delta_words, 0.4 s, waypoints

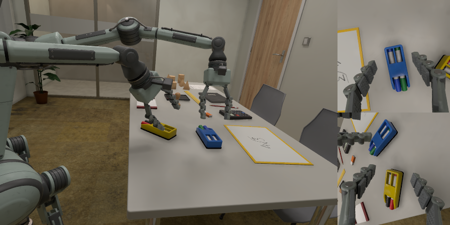R 21 238 613, 52 76 40, -50 64 -58, 78. L 190 240 664, 5 94 -33, -99 0 -16, 78. Camera 352, 3 35 94, 100 -10 0

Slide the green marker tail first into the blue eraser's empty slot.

done
